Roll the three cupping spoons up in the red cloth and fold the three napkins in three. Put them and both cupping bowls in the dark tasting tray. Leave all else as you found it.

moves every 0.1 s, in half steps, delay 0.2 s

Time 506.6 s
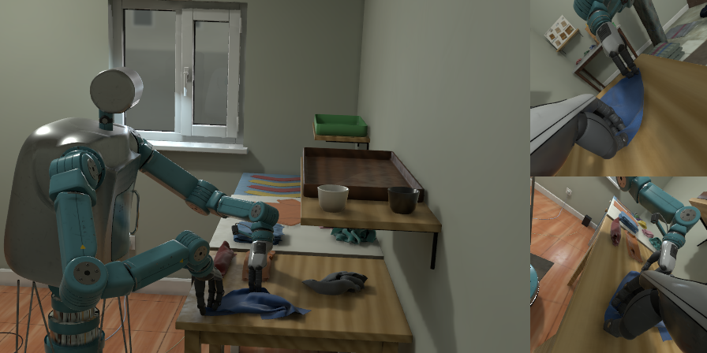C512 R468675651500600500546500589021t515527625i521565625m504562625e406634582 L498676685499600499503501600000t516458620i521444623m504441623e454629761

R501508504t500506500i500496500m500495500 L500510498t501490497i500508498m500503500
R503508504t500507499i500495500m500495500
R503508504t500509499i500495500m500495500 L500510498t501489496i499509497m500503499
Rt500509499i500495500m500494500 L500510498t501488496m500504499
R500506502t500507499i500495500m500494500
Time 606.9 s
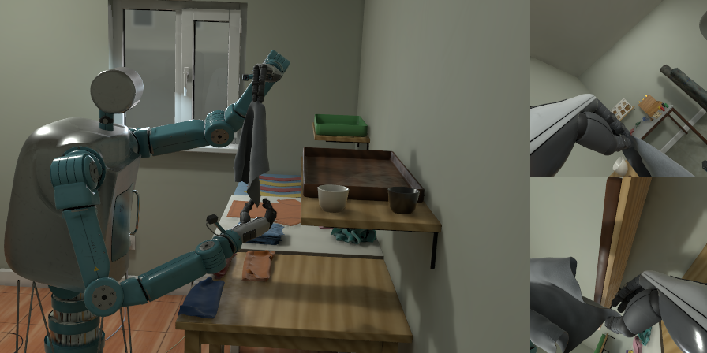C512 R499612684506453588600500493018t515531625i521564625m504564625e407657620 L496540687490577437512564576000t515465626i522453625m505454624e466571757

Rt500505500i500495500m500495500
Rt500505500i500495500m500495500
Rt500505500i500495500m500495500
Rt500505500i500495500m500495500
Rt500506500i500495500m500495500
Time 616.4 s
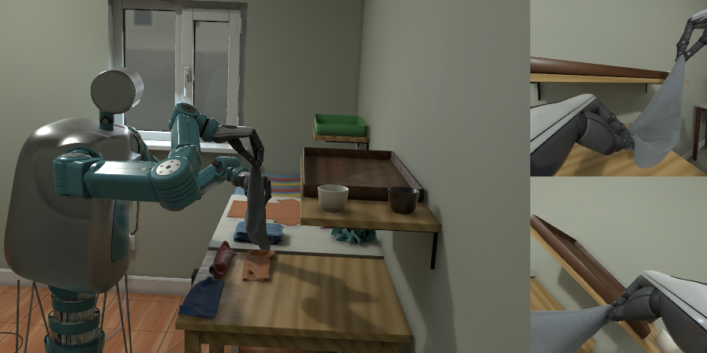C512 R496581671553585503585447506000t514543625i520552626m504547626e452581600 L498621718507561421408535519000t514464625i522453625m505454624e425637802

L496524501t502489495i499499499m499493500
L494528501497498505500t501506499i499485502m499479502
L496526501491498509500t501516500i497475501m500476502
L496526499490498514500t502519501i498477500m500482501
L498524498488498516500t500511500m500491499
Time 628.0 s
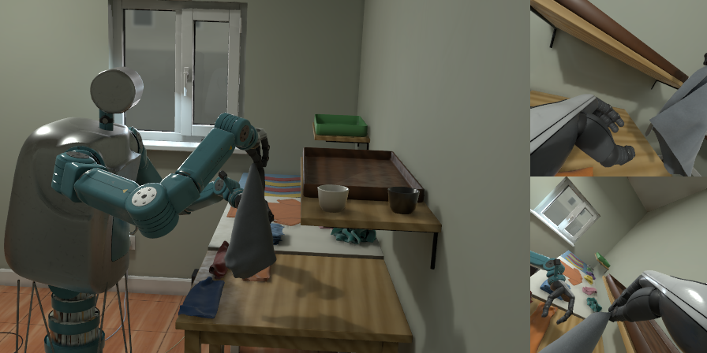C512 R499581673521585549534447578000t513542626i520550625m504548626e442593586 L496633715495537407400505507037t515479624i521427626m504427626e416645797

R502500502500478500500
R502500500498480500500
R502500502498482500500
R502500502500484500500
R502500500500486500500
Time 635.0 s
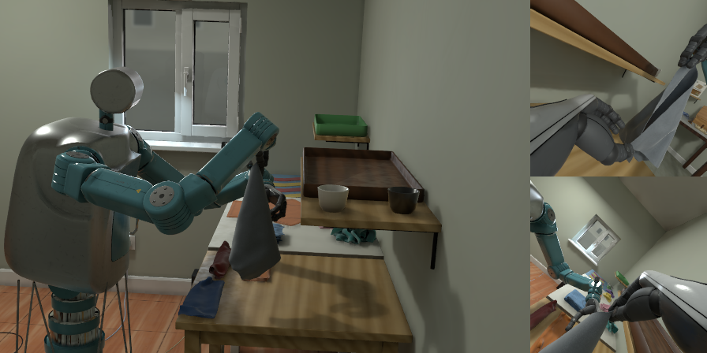C512 R499581673506585553508447585000t513542626i520550625m504548626e450594596 L502623698459538417411500545029t515475624i521432625m504431625e443635783

L494506485502508500500
L494506485502508500500
L494504485502508498500
L494504485
L494508483500504500500
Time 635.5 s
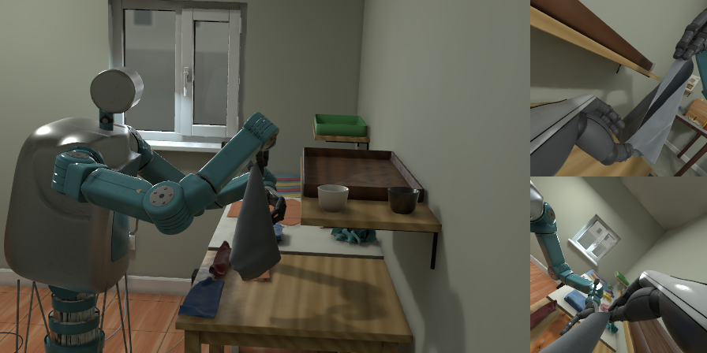C512 R499581673506585553508447585000t513542626i520550625m504548626e450594596 L500625694453540421414499551029t515475624i521432625m504431625e445634779

L492510483
L490508485500502500500
L490508487500502500500
L490506487
L493506491500502500500
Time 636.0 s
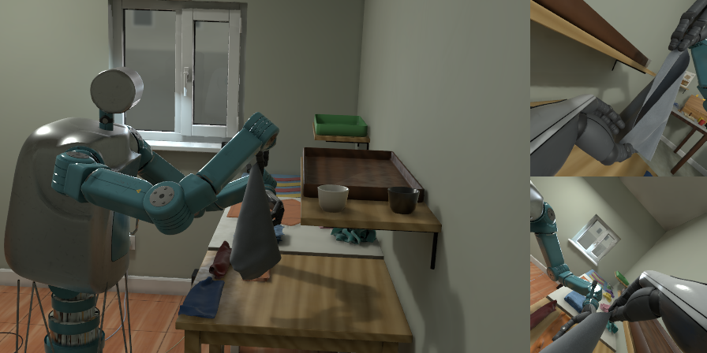C512 R499581673506585553508447585000t513542626i520550625m504548626e450594596 L498626690451541423416500554029t515475624i521432625m504431625e445635777

L495504493
hold
hold
hold
hold
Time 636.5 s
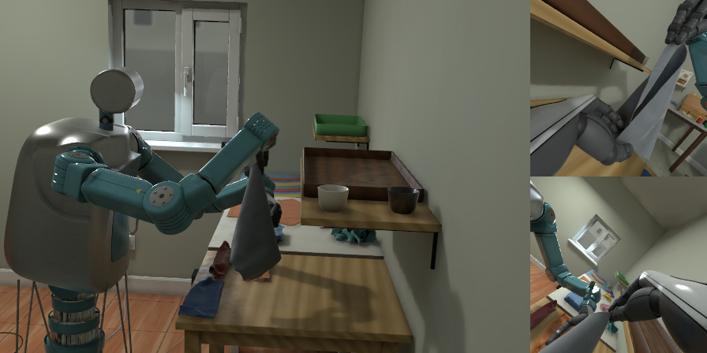C512 R499581673506585553508447585000t513542626i520550625m504548626e450594596 L497628688450541424417500555029t515475624i521432625m504431625e445636776

L498502498t500496500i500504500m500505500
L497504496
L497504496i500504500m500505500
L497504496t500497500i500504500m500505500
Lt500497500i500504500m500505500
Li500504500m500505500
Lt500497500i500504500m500505500
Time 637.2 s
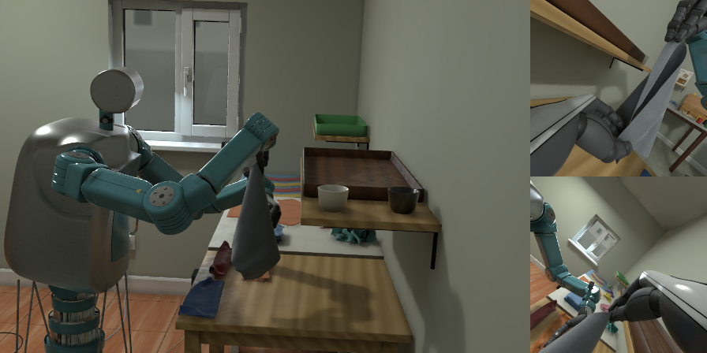C512 R499581673506585553508447585000t513542626i520550625m504548626e450594596 L496628687450541424417500555019t515471624i521436625m504437625e445636776

Lt500497500i500504500m500505500
Lt500497500i500505500m500505500
Lt500497500i500505500m500505500
Lt500497500i500505500m500505500
Lt500496500i500505500m500505500
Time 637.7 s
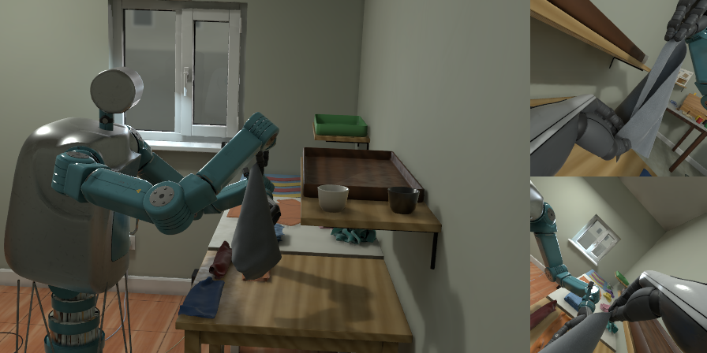C512 R499581673506585553508447585000t513542626i520550625m504548626e450594596 L496629687450541424417500555007t515466624i521443625m504445625e445636776

Li500505500m500505500
Lt500496500i500506499
Lt500495500
Lt500494500
Lt500493498i499505498m501503498
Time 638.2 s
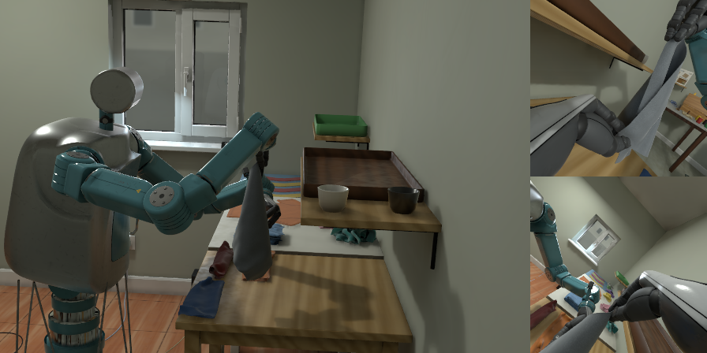C512 R499581673506585553508447585000t513542626i520550625m504548626e450594596 L496628687450541424417500555000t515464625i521449626m504452626e445636776

Lt502485495i499511496m501506497
Lt503478491i498516493m501508495
Lt503477491i498517493
Li497516493m500508496
hold
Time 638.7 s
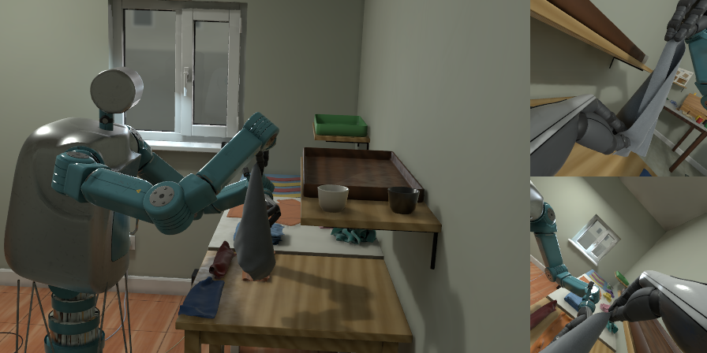C512 R499581673506585553508447585000t513542626i520550625m504548626e450594596 L496628687450541424417500555000t515463625i522450626m504452626e445636776

hold
hold
hold
hold
hold
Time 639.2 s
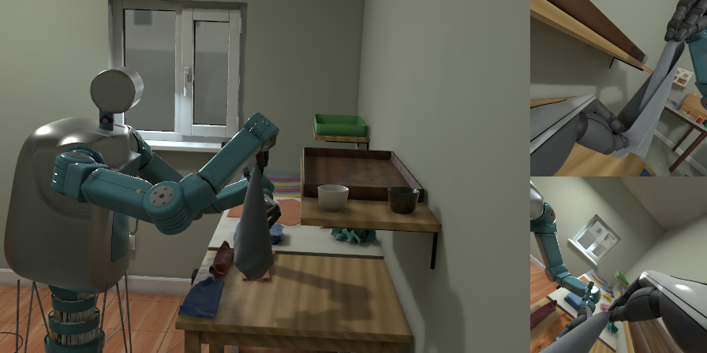C512 R499581673506585553508447585000t513542626i520550625m504548626e450594596 L496628687450541424417500555000t513462625i521450626m502454625e445636776

hold
hold
hold
hold
R500500498500504500500 L500498502502498498500
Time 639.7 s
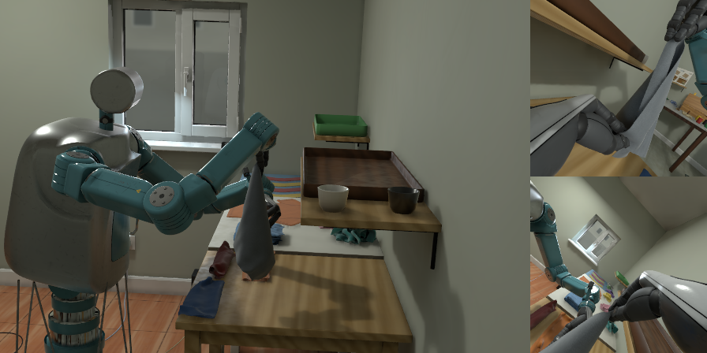C512 R499581673506585553508447585000t513542626i520550625m504548626e450594596 L496628687450541424417500555000t513462625i521450626m502454625e445636776

R499502494498508502500 L501496506505498495500
R497506490498512502500 L499494508509496493500
R497506490498516500500 L499492510511494492500
R498508486496520501500 L502490512511492490500
R498510486496520503500e478494469 L502490514513492490500m502506496
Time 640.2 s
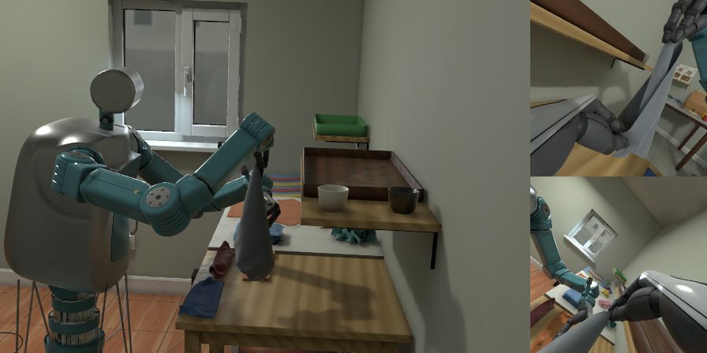C512 R499582672507585552513448584000t513542626i520550625m504548626e448595594 L496628688452545425416500554000t513462625i521450626m502454625e445636777

R498510486496522503500 L502490514514492488500
R498510484496524501500 L502488514514492488500
R496510484496524501500 L502486512514492488500
R496512484496522503500 L501486510514492488500
R498512484496522503500 L501488510514492488500
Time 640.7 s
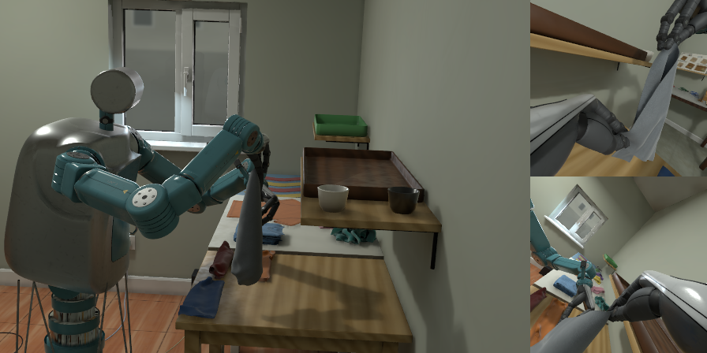C512 R499584668517587546532451581000t513543626i520550625m504547626e442594586 L497626692464559428412503547000t513462625i521450626m503454625e446633782

R498512484496524503500 L499488510515492490500
R498512484496524503500 L501486508515492490500
R498512484496522501500 L501486504514492488500
R498514484494522501500 L501484504514492488500
R498514484494524503500 L501486504514492488500
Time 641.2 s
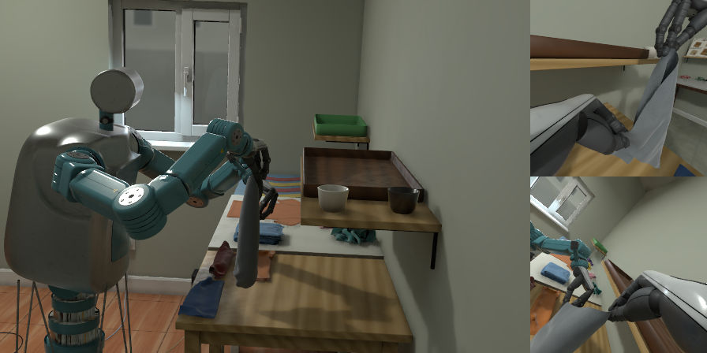C512 R499588664524589538549455574000t513542626i520550626m504547626e437593580 L498623695476572435409507541000t514462625i521450626m503454625e448629785

R498514484496524503500 L500486502514492488500
R498514484496522503500 L500484498514492488500
R498514484497522505500 L501484496516492488500
R498514484497522505500 L501484496518494487500
R500514484497522506500 L500482498520496487500
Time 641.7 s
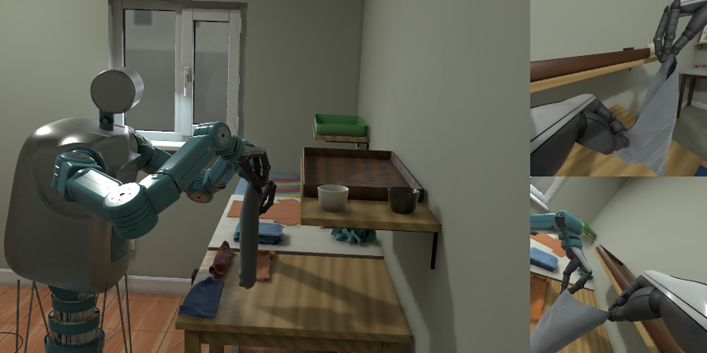C512 R498591659529591529565459564000t514542626i520550626m504547626e432591577 L498619695489582443407512535000t514462625i521450626m503454625e451624785

R500516484497522506500 L500482498520496487500
R500516484497522505500 L502480498518494487500
R498516484495522505500 L501480496519494489500
R498516484495522507500 L499480494521494489500
R500516484497522506500 L501480496520494487500
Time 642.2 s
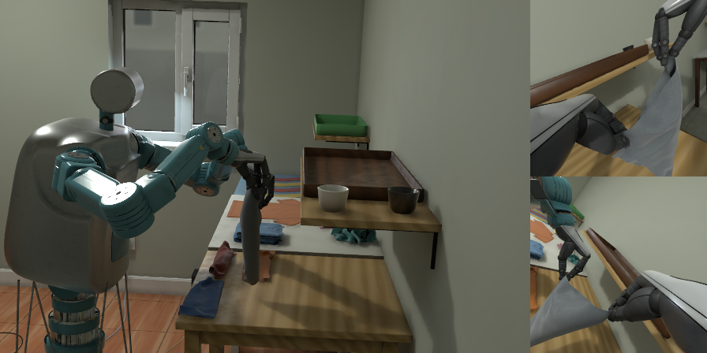C512 R498596654530593521578464551000t514542626i520550626m504547626e431591575 L499615695502591458407517533000t514462625i521450626m503454625e456618781

R500518484497522506500 L501480496518494487500
R498518484497522505500 L501480496518494487500e518462483
R500516486497522505500 L501480494519496489500
R500516486497520505500 L501480494517496490500
R500514486497518505500 L499484496515496490500
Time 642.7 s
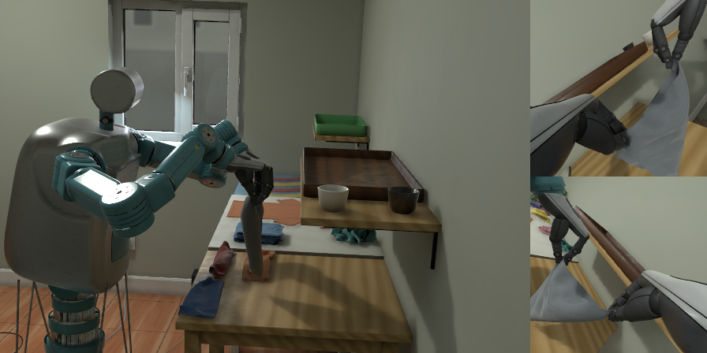C512 R498600650529595512588469535000t514542626i520551626m504547626e431590576 L500610695514596475407521531000t514462625i521450626m503455624e461609776

R500512486497516505500 L500486498513496490500
R498510488497512505500 L500488498513496492500
R499510490498510502500 L502488498511496494500
R501508490498510502500 L502490498508498497500
R501506492498508502500 L502494502506498497500
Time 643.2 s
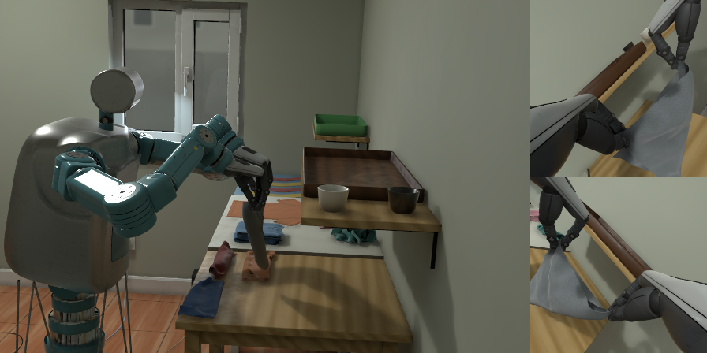C512 R497603647526596507594473523000t514543626i520551626m504547626e432590576 L500606694523597488408525531000t514462625i521450626m503455624e464603771

L503498504
R499502496498502500500 L501498504502500500500
hold
hold
hold
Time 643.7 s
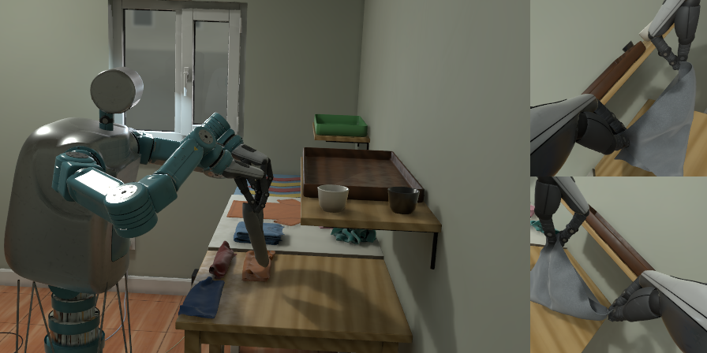C512 R497604646526597505595474519000t514543626i520551626m504547626e432591577 L500604693524597491408526531000t514462625i521450626m503455624e465600769

hold
hold
hold
hold
hold
hold
